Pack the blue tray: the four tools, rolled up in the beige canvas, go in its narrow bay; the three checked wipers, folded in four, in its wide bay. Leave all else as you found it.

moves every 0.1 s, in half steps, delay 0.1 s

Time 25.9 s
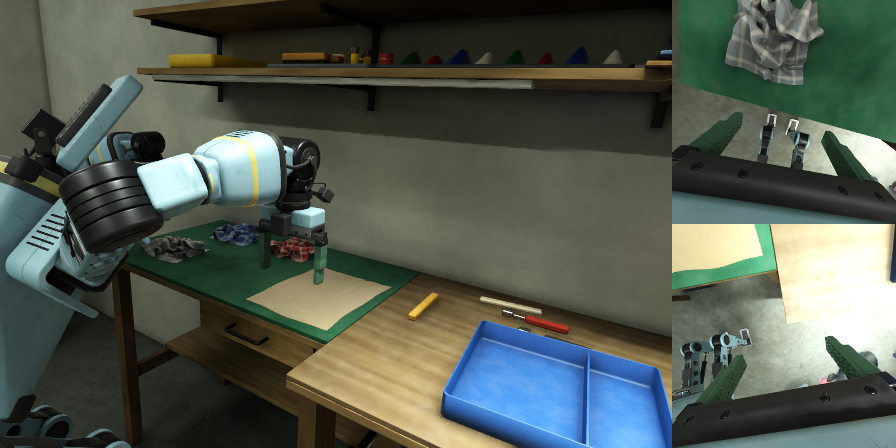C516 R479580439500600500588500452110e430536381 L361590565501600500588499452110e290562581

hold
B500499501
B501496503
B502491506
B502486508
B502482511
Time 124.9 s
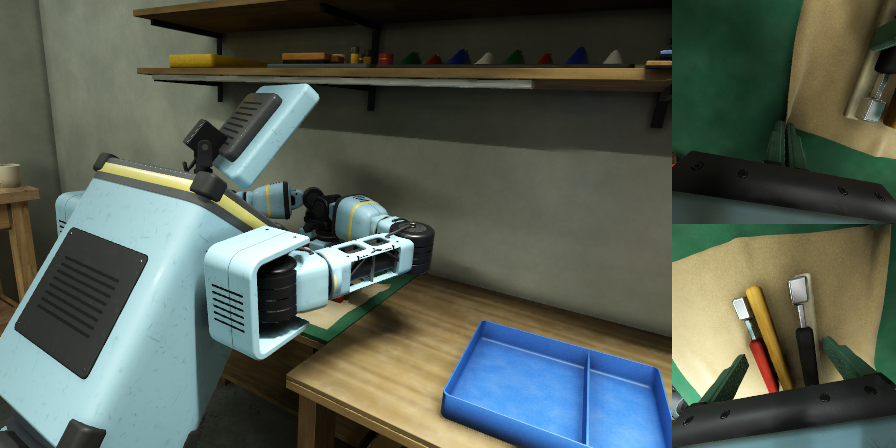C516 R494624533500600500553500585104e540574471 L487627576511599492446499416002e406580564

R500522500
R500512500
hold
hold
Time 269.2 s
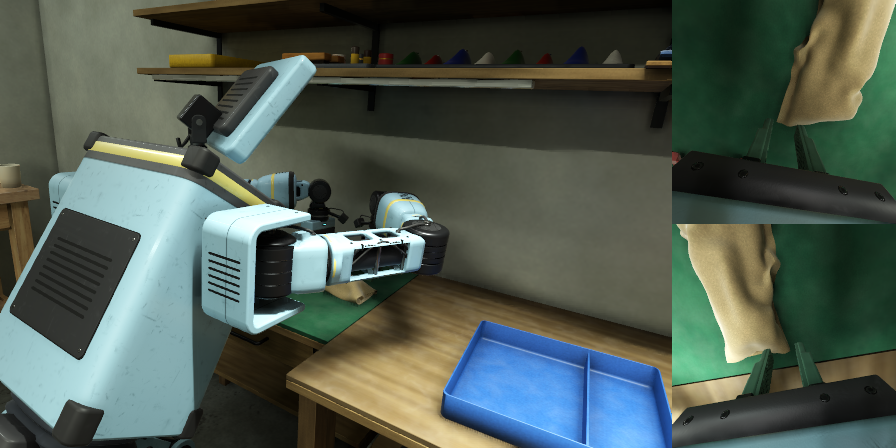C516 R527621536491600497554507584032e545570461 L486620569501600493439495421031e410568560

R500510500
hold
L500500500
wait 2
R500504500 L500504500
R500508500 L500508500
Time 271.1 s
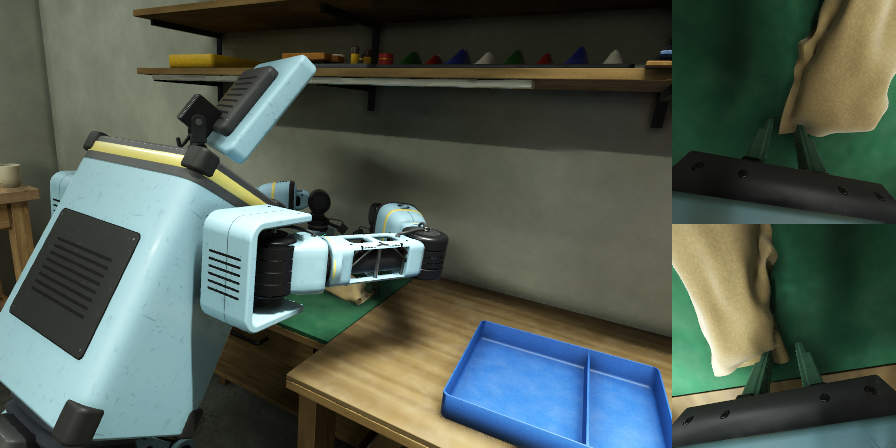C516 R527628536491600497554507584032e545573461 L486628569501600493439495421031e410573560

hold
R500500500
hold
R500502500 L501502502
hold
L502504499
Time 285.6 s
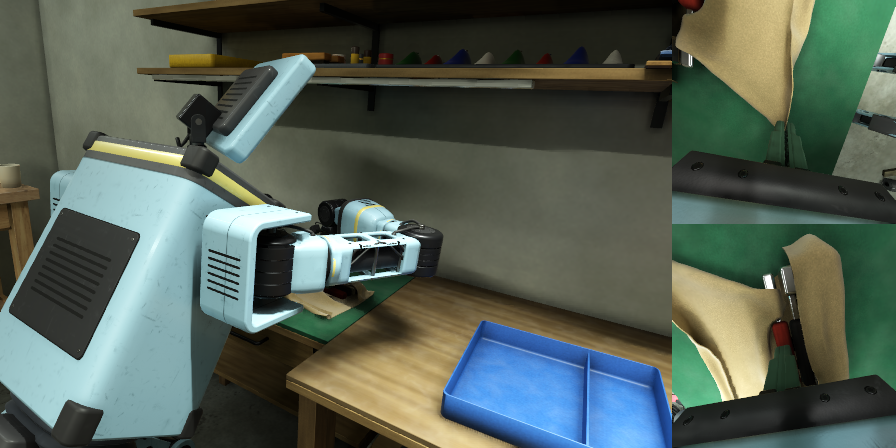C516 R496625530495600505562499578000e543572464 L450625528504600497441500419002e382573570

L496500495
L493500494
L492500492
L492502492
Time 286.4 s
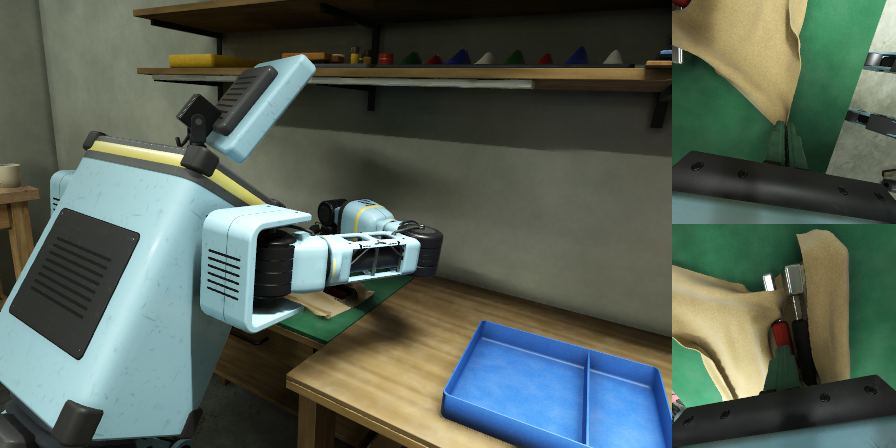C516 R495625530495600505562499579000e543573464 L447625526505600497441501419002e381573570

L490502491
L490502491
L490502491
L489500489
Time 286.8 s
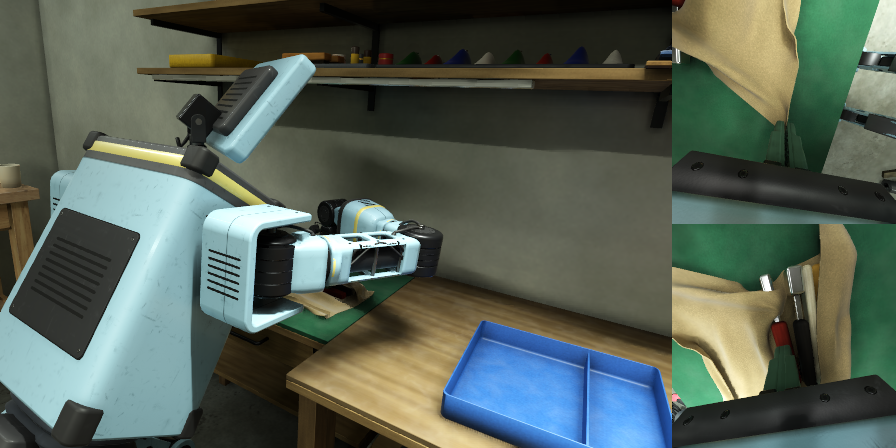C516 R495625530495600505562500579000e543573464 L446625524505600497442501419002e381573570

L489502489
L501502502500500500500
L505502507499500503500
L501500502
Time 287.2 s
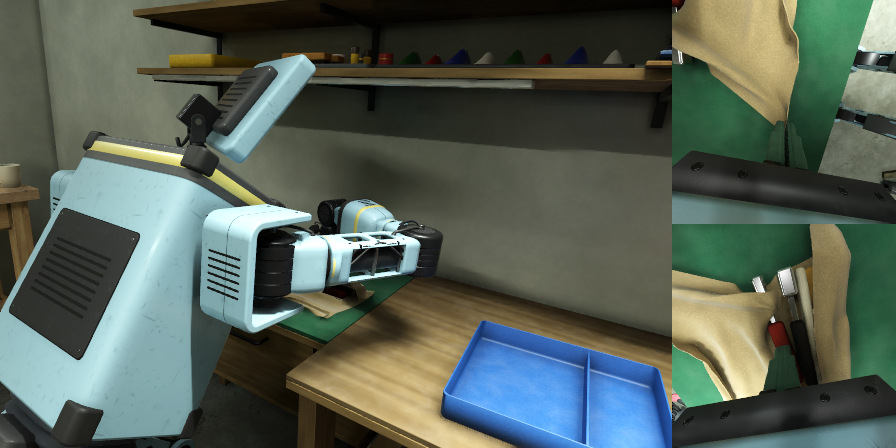C516 R495625530494600505562500579000e543573464 L446625524506600498442502419002e381574570

hold
hold
hold
L504486505
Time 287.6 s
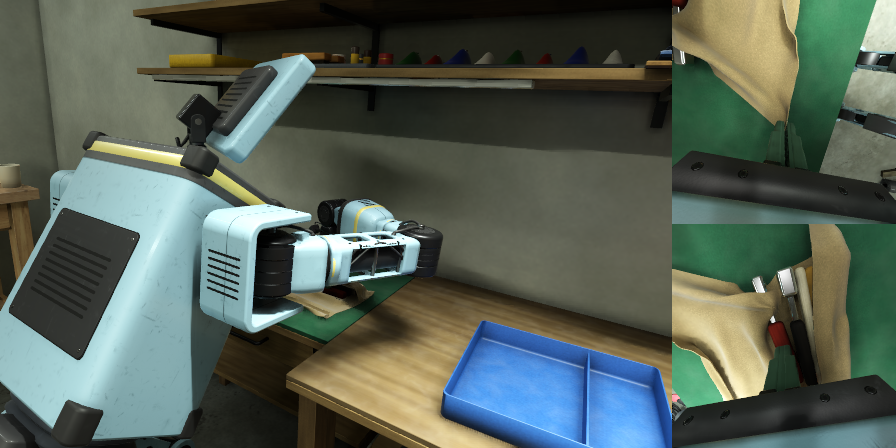C516 R495625530495600505562499579000e543573464 L446625524505600497442501419002e381574570

L508468509
L512458512
L515456515
L520456517
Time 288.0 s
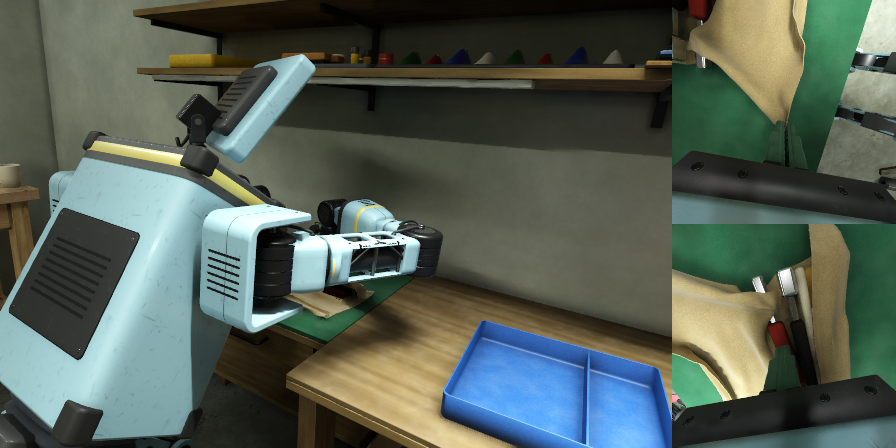C516 R495625530495600505562499579000e543573464 L448616526504600497442500419002e382569570

L520456517
L522456517
L525456518
L527460519
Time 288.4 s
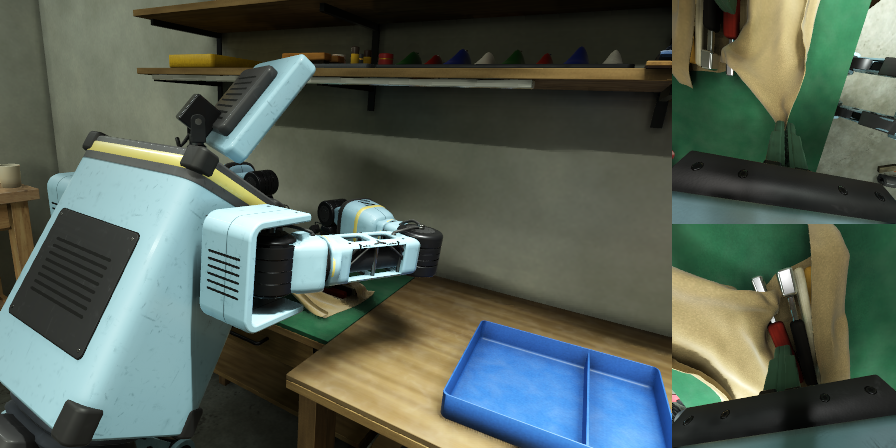C516 R495625530495600505562499579000e543573464 L453606530504600497441500419002e385564570

L528462521
L530464520e519476494
L534466518e523476493
L534470518e522478491
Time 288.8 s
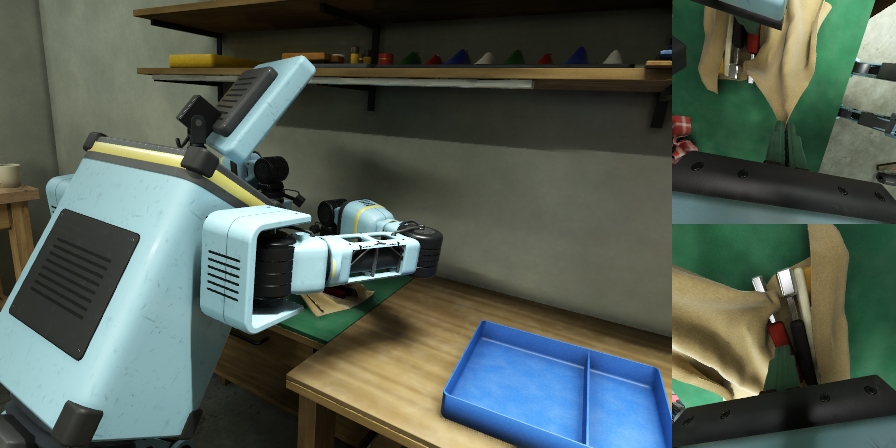C516 R495625530495600505562499578000e543573464 L459598534504600497442500419002e389559568

L534474518
L526482515
L517488510
R501518497 L511488506
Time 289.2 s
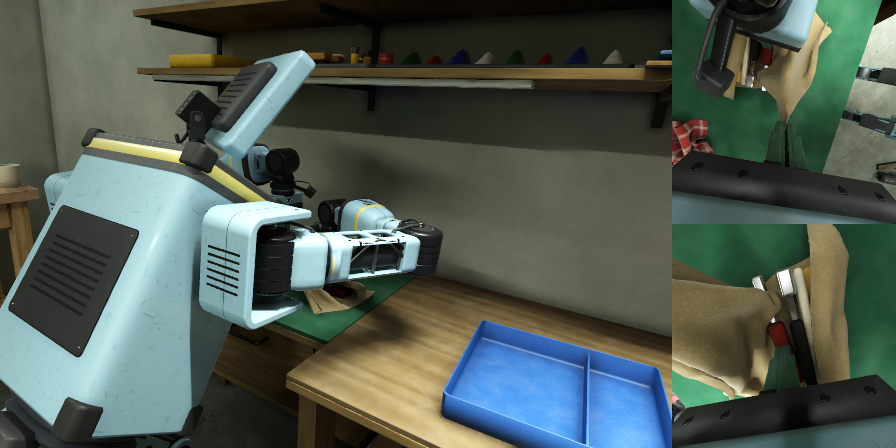C516 R495624530495600505562499578000e543572464 L465593537504600497442500419002e393556567

hold
R501516497
hold
hold
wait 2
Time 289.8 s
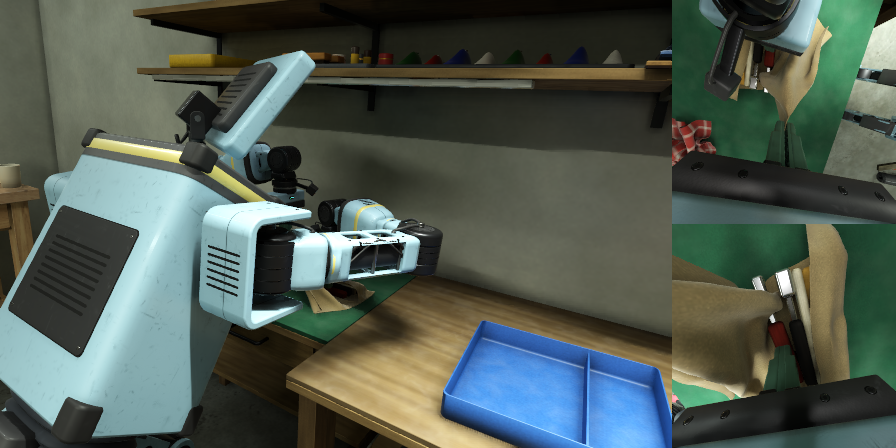C516 R495625530495600505562499578000e543572464 L465593537504600497442500419002e394556567

hold
L498498501
R500516496 L498492501
L498490501
L496488502
L496486502
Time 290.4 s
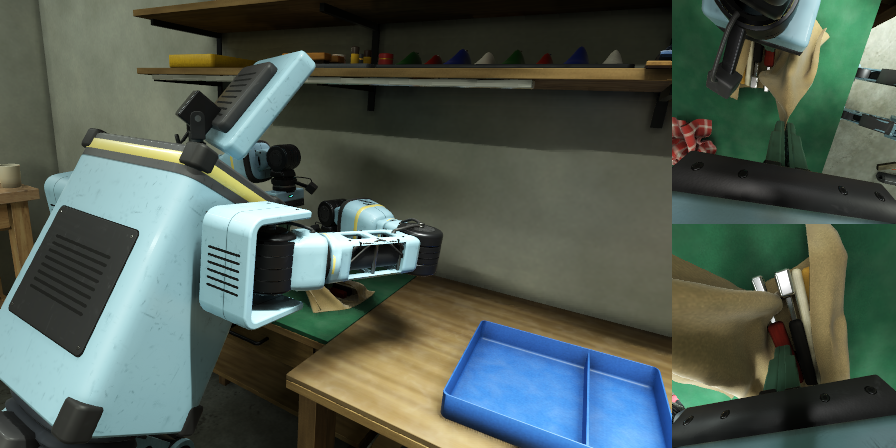C516 R495624530495600505562499579000e543572464 L465591537504600497442500419002e393555567

L496486502
L496486502
L496486502
R501516497 L496486502
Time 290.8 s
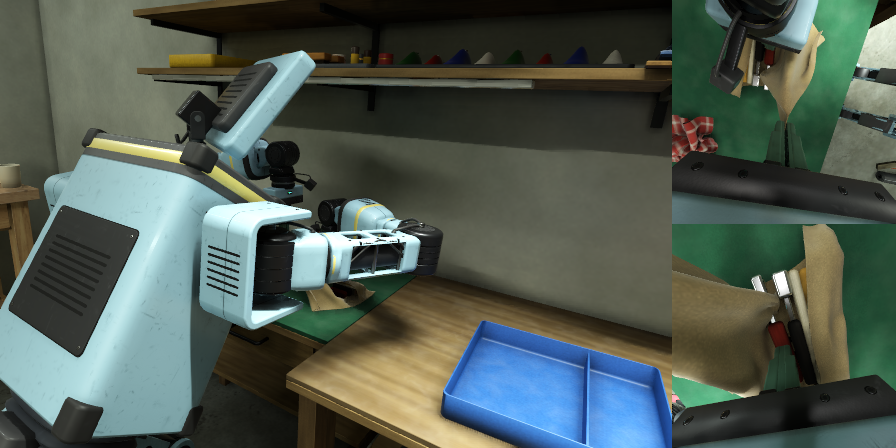C516 R495624530495600505562499579000e543572464 L464589537504600497442500419002e393554567

R501516497 L496484502
L494484502e497486499
Re501504497 L494484502e493478499
L496484500e488472498
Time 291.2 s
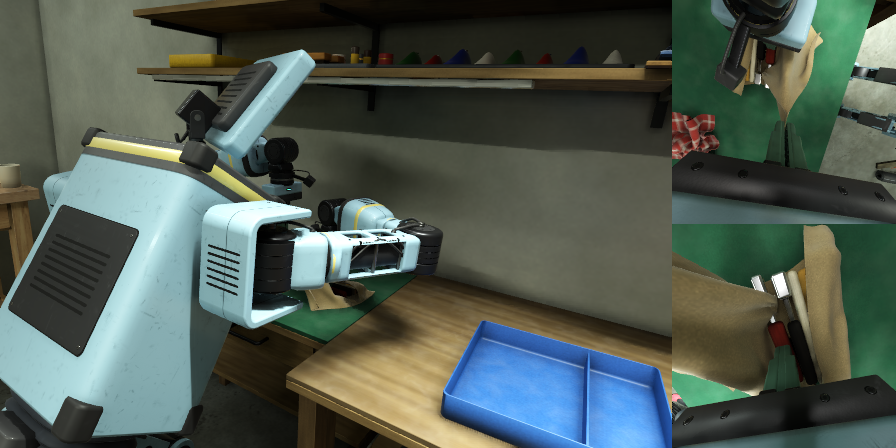C516 R495624530495600505562499579000e543571464 L463586537504600497442500419002e391551567

L496486502e490474498
L496488502
hold
hold
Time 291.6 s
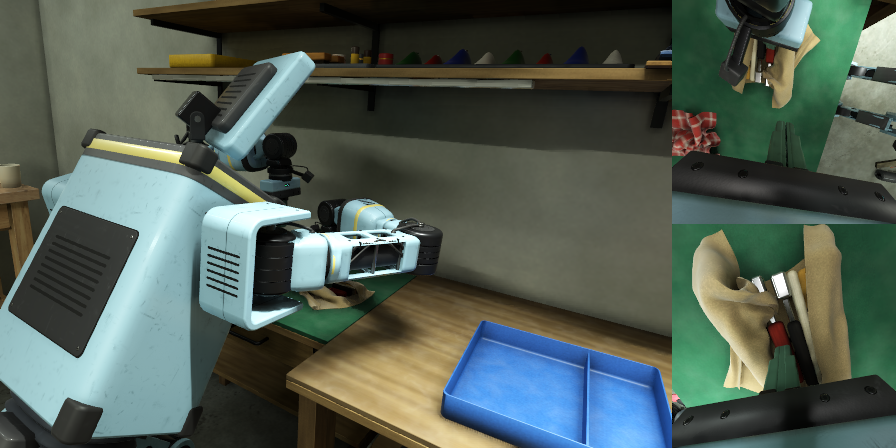C516 R495625530495600505562499579000e543572464 L462584537504600497441500419000e390548566

R502516499 L503504501
hold
L501502502
L501502502500500500508
L501512502
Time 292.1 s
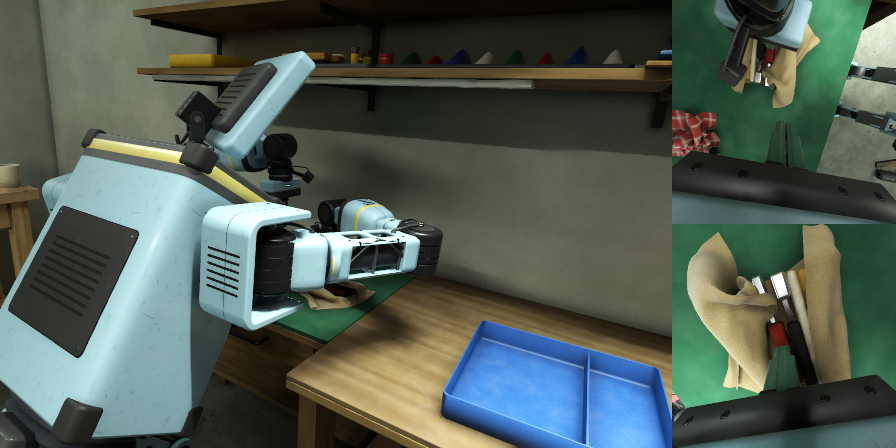C516 R495625530495600505562499578000e543572464 L462585537504600497441500419000e390548566

L500528504499498503518
L499548509500494504500
L500564511500492504511
L498572510498492505500
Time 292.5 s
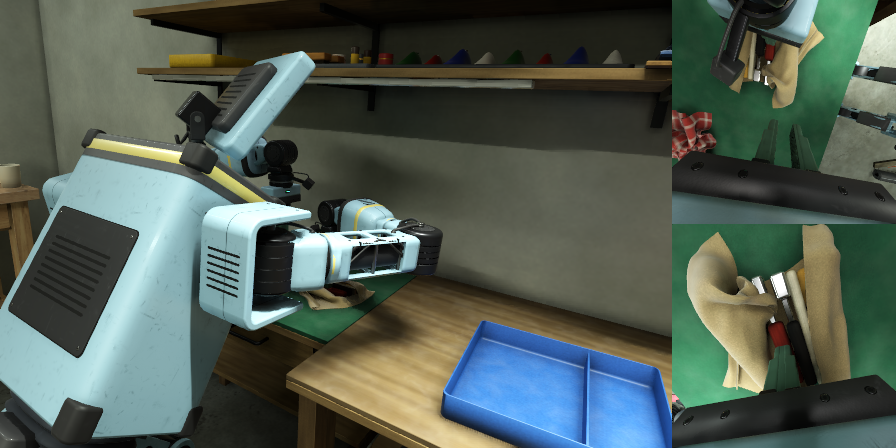C516 R495625530495600505562499578000e543572464 L462592539502600497444499417025e390553567

L498574512498492505512
L498574512500492504500e497530503
L498576510500492504500
L499572509499494503500
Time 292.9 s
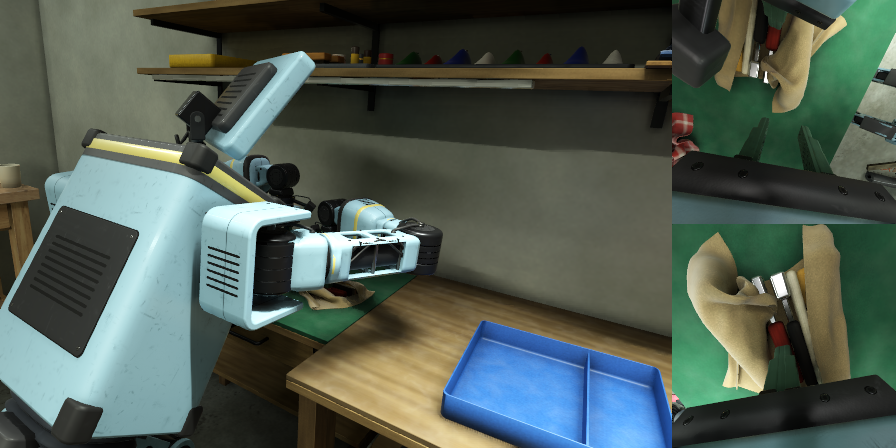C516 R495624530495600505562499578000e543571464 L462609541499600496449496414041e390561568

L499568507499496503500
L500556504
L501548502500500500503
L500538500
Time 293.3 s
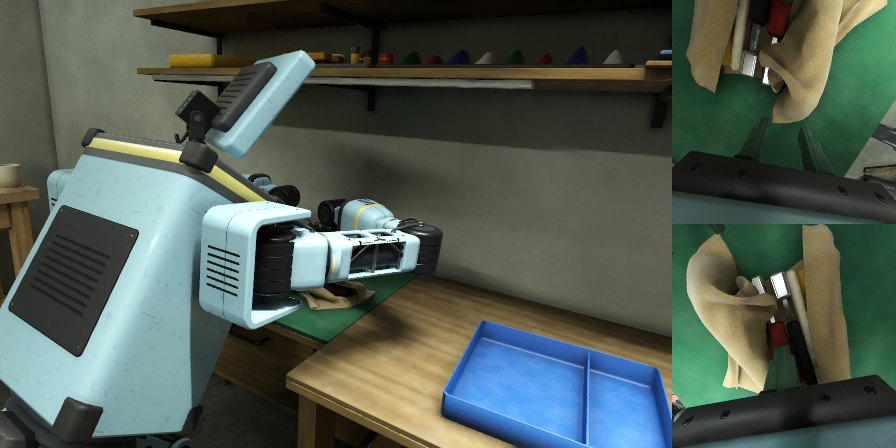C516 R495625530495600505562499578000e543571464 L461623542497600495452495413041e390569568

L500530500
L502518499
hold
L501500502
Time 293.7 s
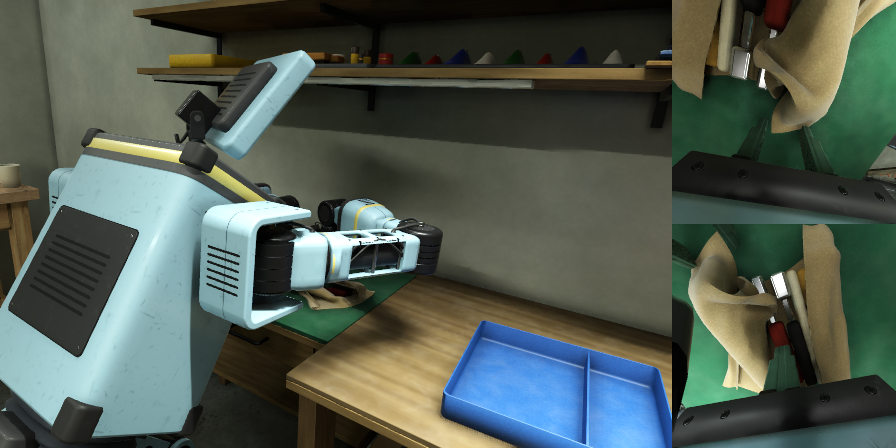C516 R495625530495600505562499579000e543571464 L461628542497600495451495413044e390571568

hold
L501500502
hold
hold
L503502503
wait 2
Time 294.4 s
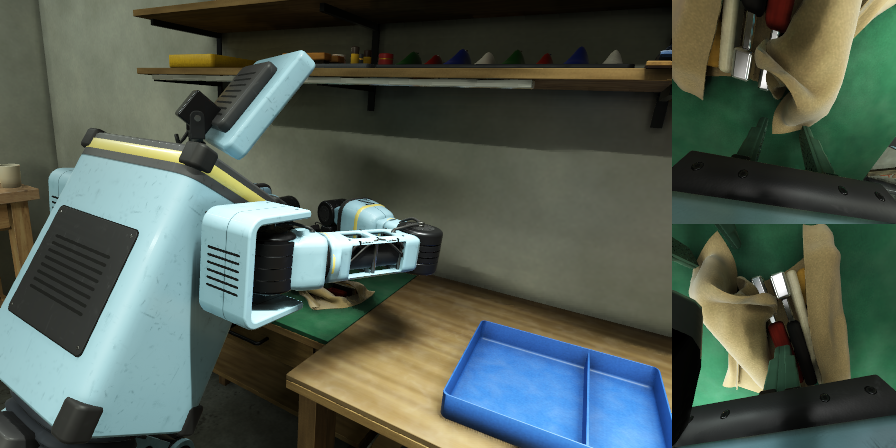C516 R495625530495600505562499579000e543571464 L462628542497600495451495413044e390571568

hold
L502502499
L507502497
L507504497
hold
L503504501
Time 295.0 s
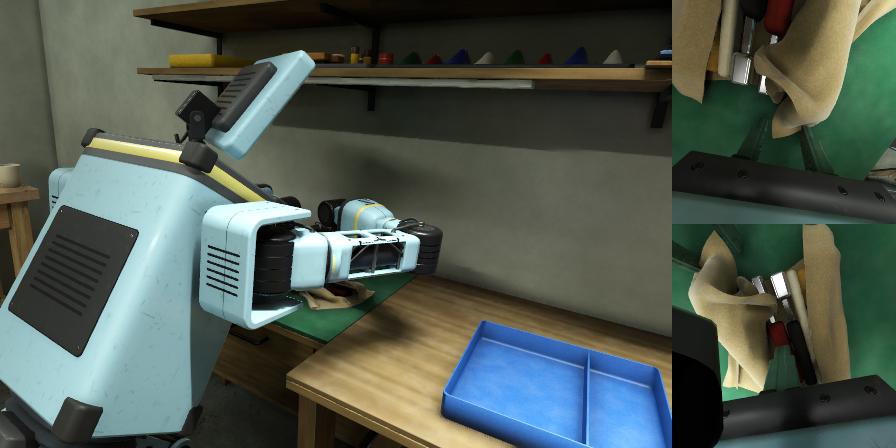C516 R495625530495600505562499579000e543571464 L462629541497600496451495413044e391571568

L503504501500500500488
L499504498
L497504493500500500481
L494502492
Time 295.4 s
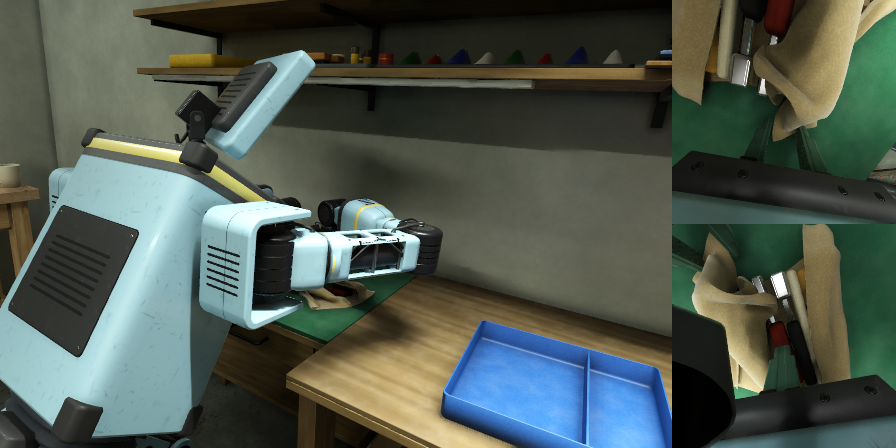C516 R495625530495600505562499579000e543571464 L462629541497600496451495413026e391572568

L494502492500500500490
L496504491
L496504491498500501494
L493504490498500501494
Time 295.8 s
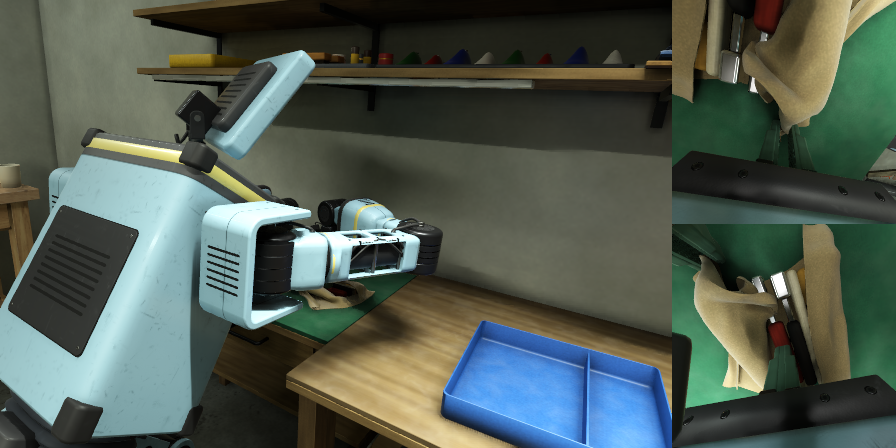C516 R495625530495600505562499578000e543571464 L461629539498600496452495413010e390572568

L493504490500500500495
L496504491500500500495
L498504496
hold
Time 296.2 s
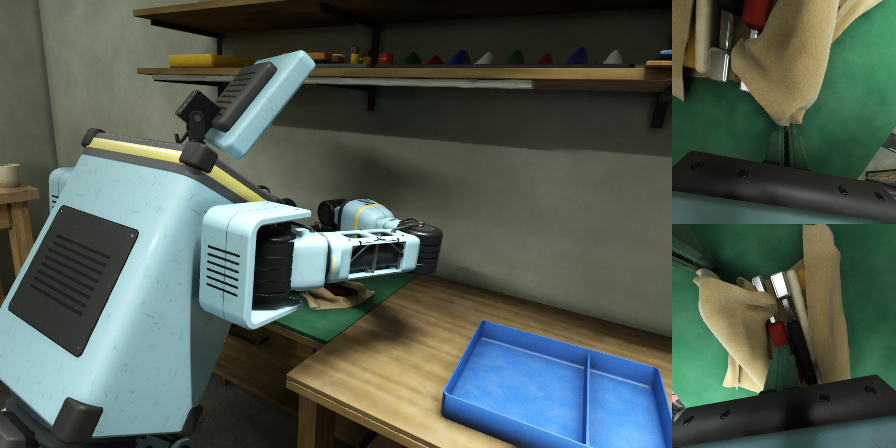C516 R495625530495600505562499578000e543571464 L460629537498600496452495413003e390572568

hold
L498498496500490500500
L497494493501480497500
L499490492502472495500
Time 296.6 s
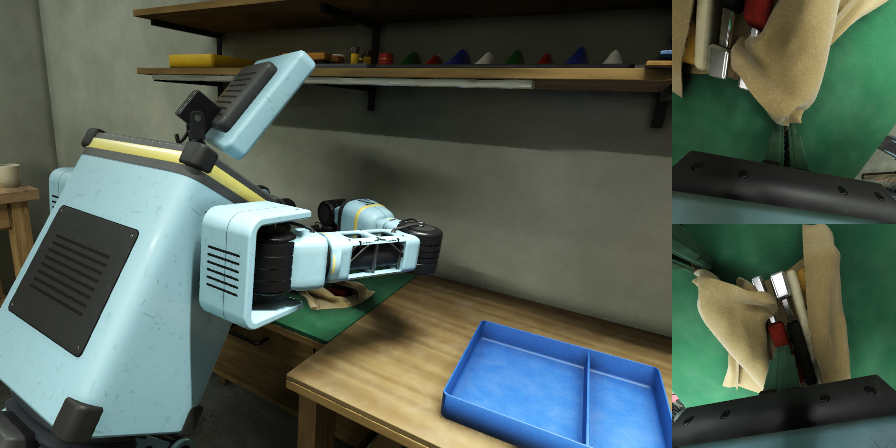C516 R495625530495600505562499578000e543571464 L460628536499600496458496409003e389572568

L499486492502468495500
L499488487502468495500
L500490485502468495500
L504494483501466493500
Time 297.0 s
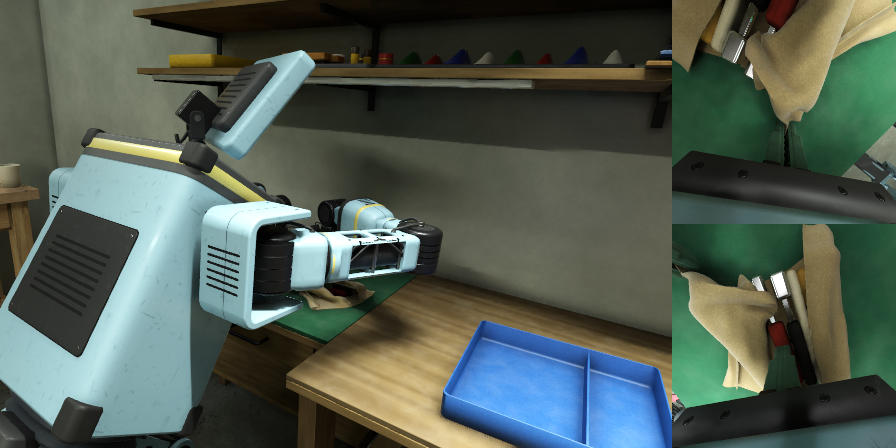C516 R495625530495600505562499578000e543571464 L459626533504600499482499402003e388571568

L505496481501468493500
L505500476500468494500e509500496
L508502473501466493500e514498496
L508504473502468495500
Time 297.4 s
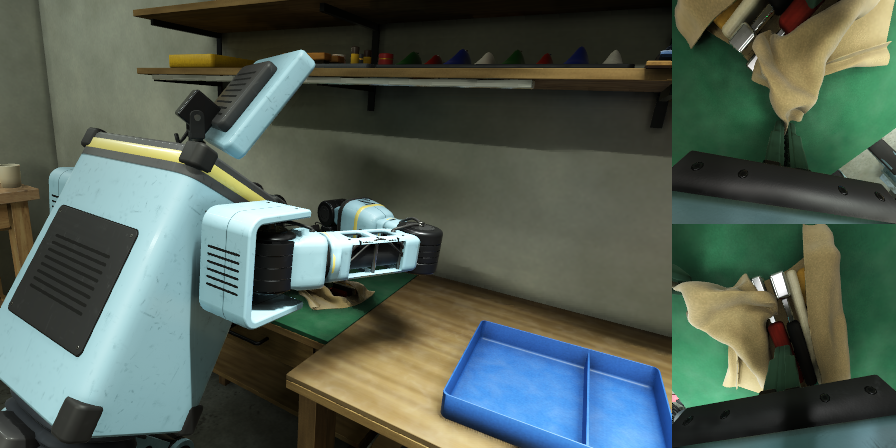C516 R495625530495600505562499578000e543571464 L461625528510600501507501400003e390572568

L509504475502468495500
L509502475501468493500
L507502475501466493500
L506502474501466493500
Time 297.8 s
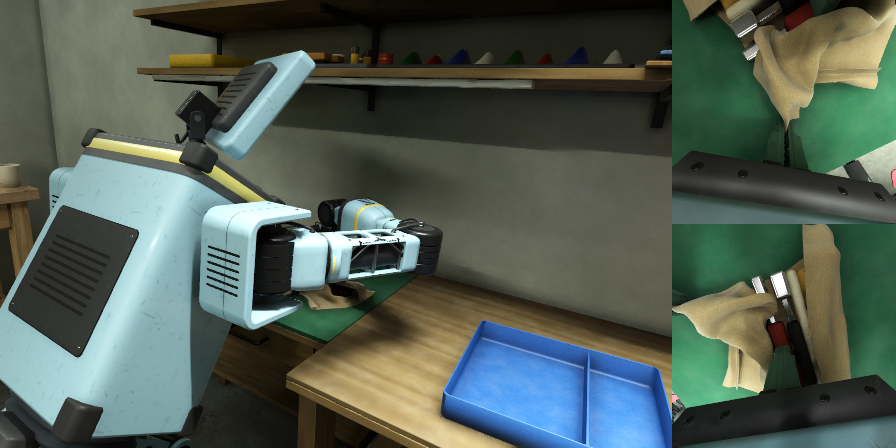C516 R495625530495600505562499578000e543571464 L462626522514599506532501405003e394573567

L508504473500468494500
L508504477500472496500
L505502481502476495500
L505502485500480496500
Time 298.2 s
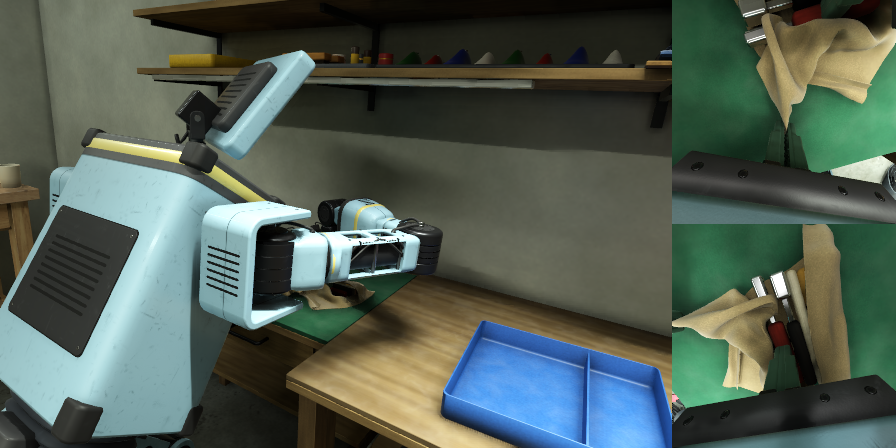C516 R495625530495600505562499578000e543571464 L463626516517598510552500415003e399575564

L504502490501486497500e513496495
L502502495500492500500
hold
hold
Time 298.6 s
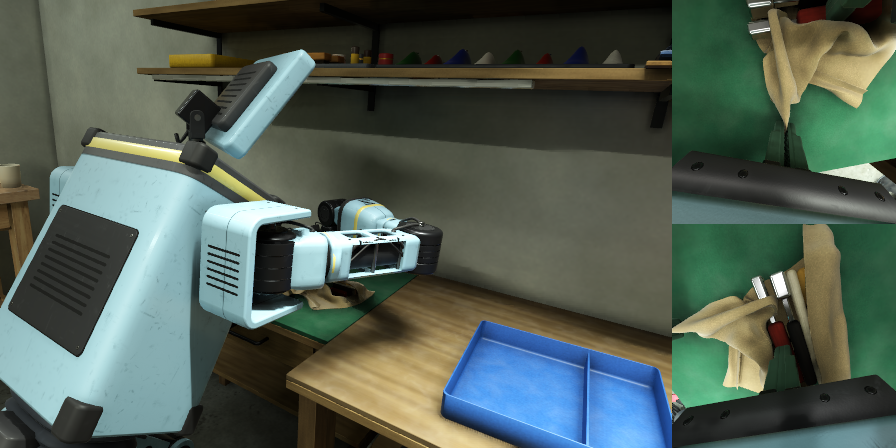C516 R495625530495600505562499578000e543571464 L464626515517598511558499419003e401574564

hold
L499500498
L496500495
L495500493
L495500493
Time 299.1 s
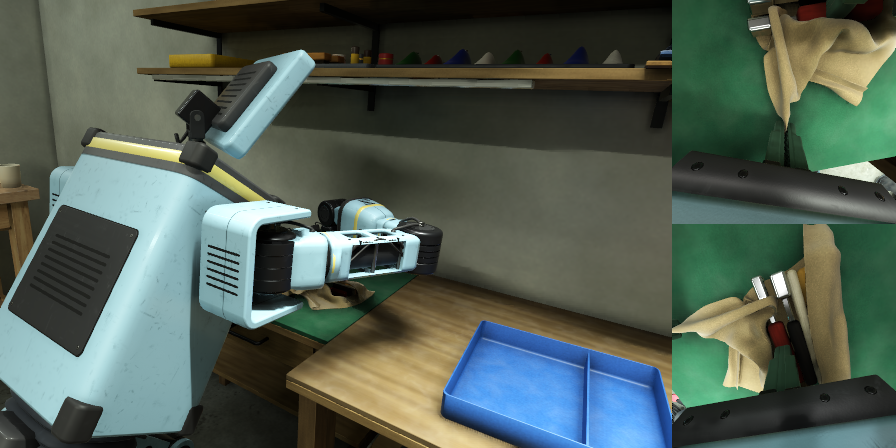C516 R495625530495600505562499579000e543571464 L463626514517598511558499419003e401575564

L494500492500500500500
L494502492
L496502491
L496500491
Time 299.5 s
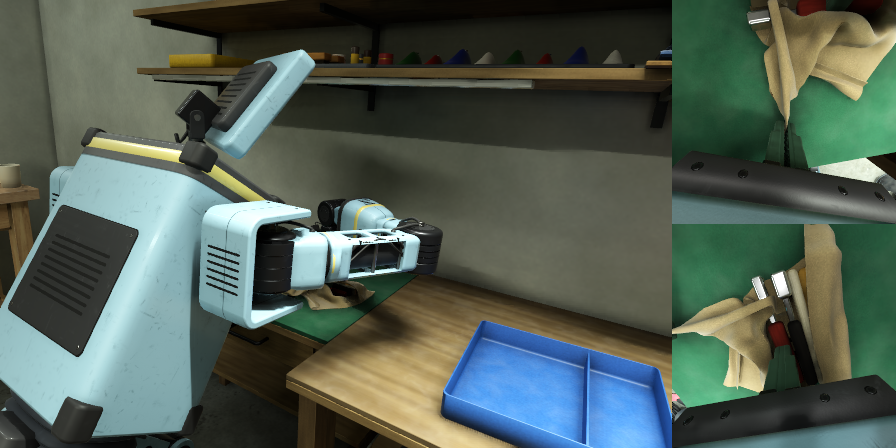C516 R495625530495600505562499579000e543571464 L462626512517598512559499419003e401575563

L493500490
L494500492
L494502492
L493502490
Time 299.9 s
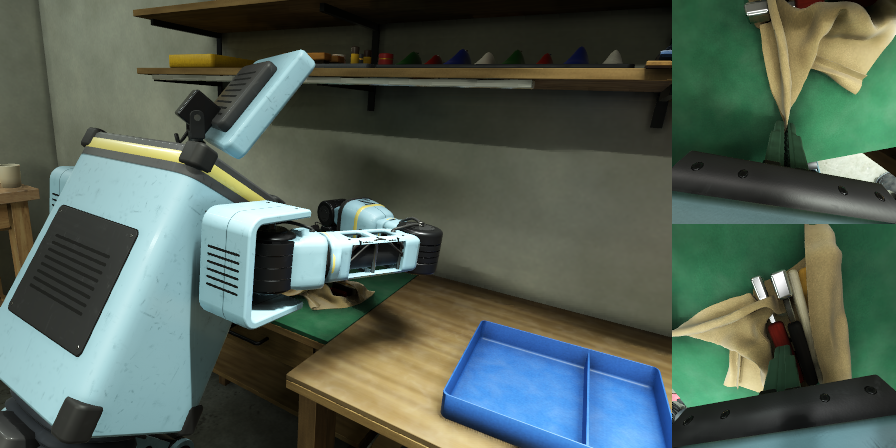C516 R495625530495600505562500579000e542571464 L461626510517598512559499419003e402575563

L493500490
L493500490
L493500490
L493500490
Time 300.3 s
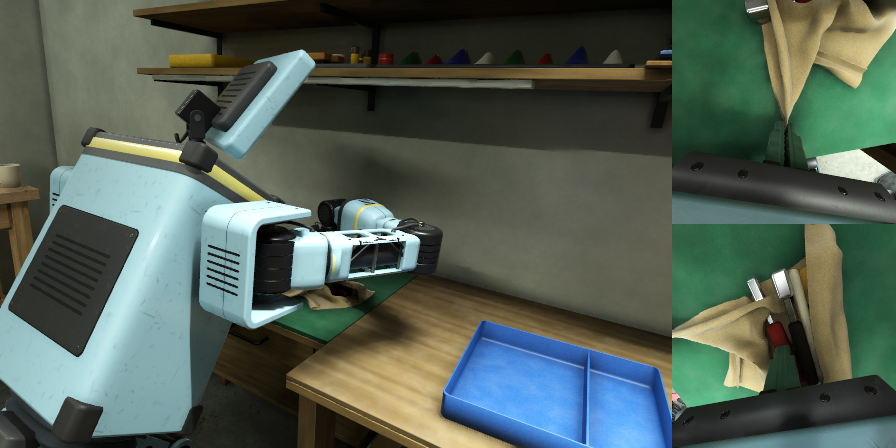C516 R495625530495600505562500579000e543571464 L460626509517598512559499419003e403575563

L493500490
L493500490
L493500488
L493500488
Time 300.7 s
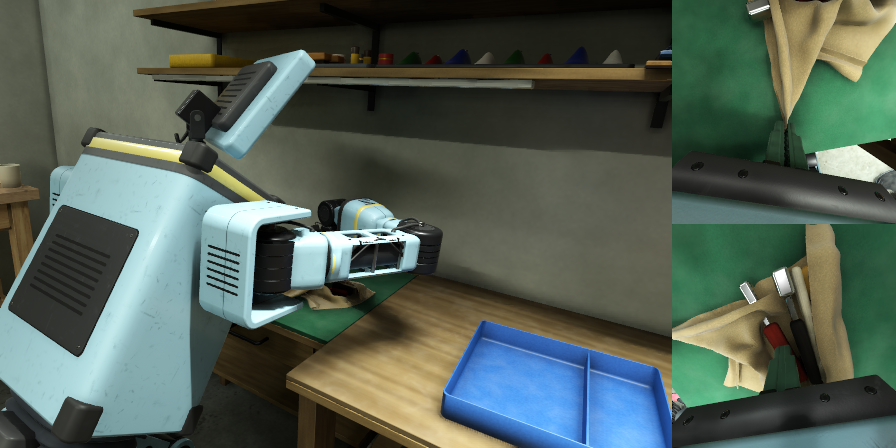C516 R495625530495600504562500579000e543571464 L458626507517598512559499419003e403576562

L495500489
hold
R503514501
hold
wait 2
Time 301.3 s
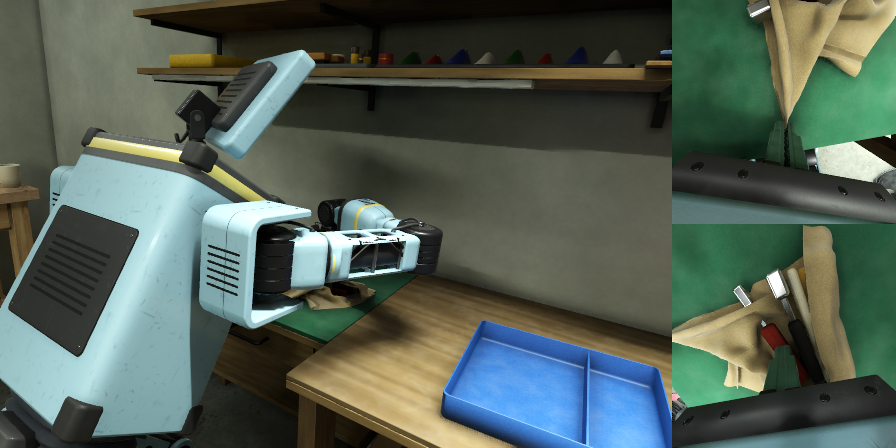C516 R495625530495600504562500579000e542571464 L458626506517598512559500419003e404576562

hold
R499504503500500500514 L501500502
R493496505500498500512 L502500506
R485494506499488498500 L502500506
R481498506498476496507 L502500504
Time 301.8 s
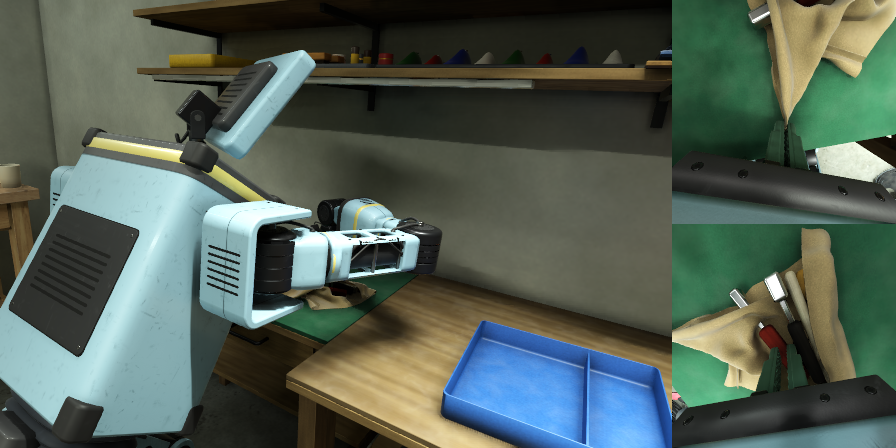C516 R494624531495600504560500580014e541571466 L458626507517598511558499419003e403576562

R481504506498470494500
R481506506498470494513 L503500501
R483504505498474494500
R484506504498478494500
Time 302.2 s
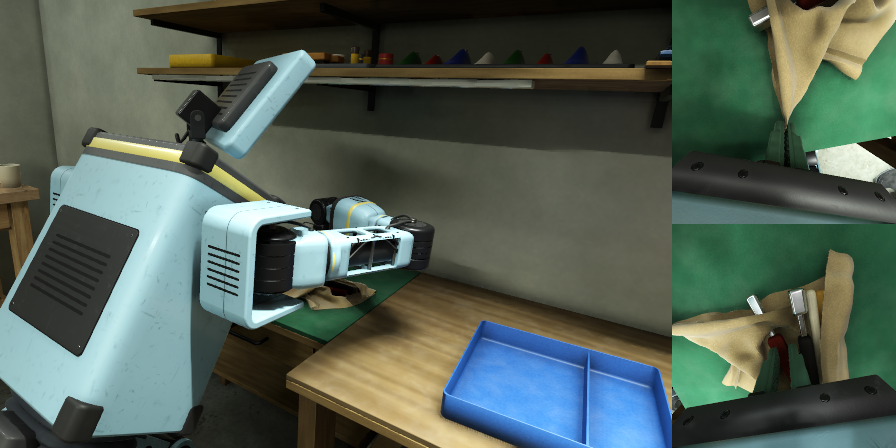C516 R490625532498600501541500591025e538571470 L459626507517598511558499419003e403576562

R490504502499486498500
hold
hold
hold
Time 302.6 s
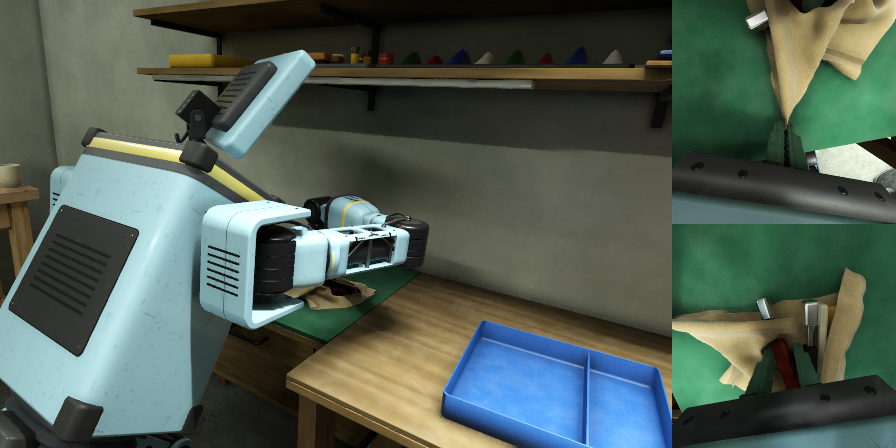C516 R488625532499600500533500594027e537571472 L459626507517598511558499419003e403576562

hold
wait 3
L498500501
hold
hold
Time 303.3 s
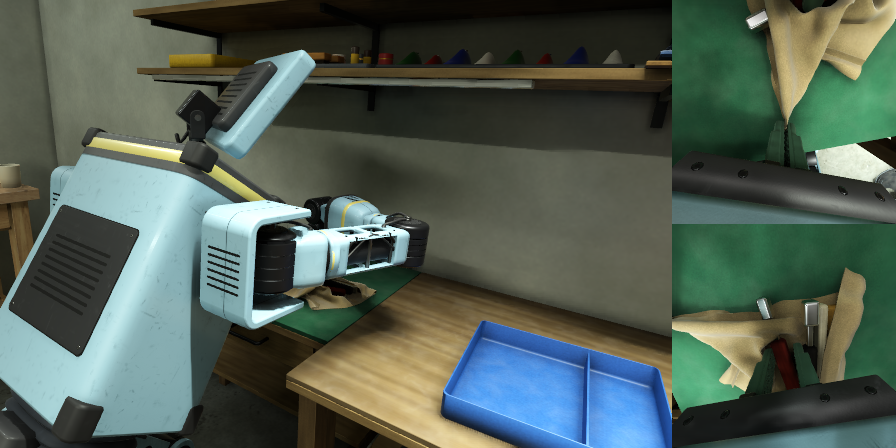C516 R488625532499600501533500594027e537571472 L458626507517598511558499419003e403576562

hold
R500510496
R500516494
R500524494
